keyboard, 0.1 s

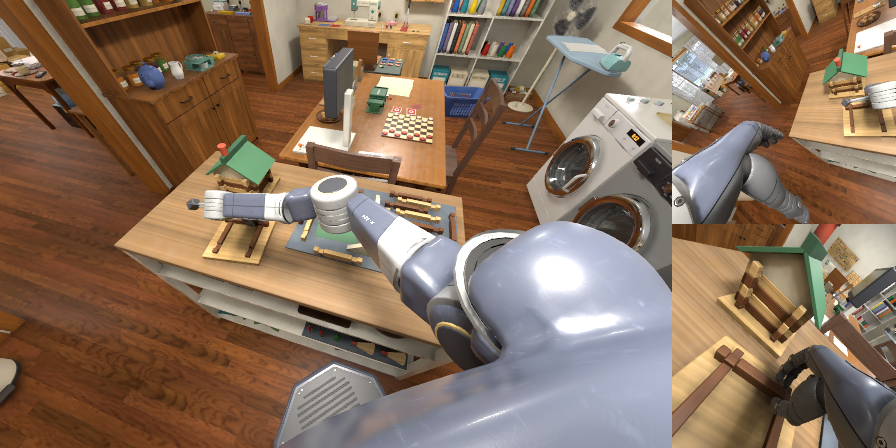R -283 597 498, 1 100 5, 9 -5 99, 23, tips 15 28 125, 24 66 125, 6 66 126, -10 40 63, -21 39 56. L -472 218 159, 0 100 0, 47 0 -88, 96, tips 15 12 123, 21 -106 124, 4 -106 125, -13 -107 122, -28 -104 102. Base. Head -28 51. Camera 645, 0 78 62, 100 0 0

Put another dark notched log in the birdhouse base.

R> d5 r13 w2
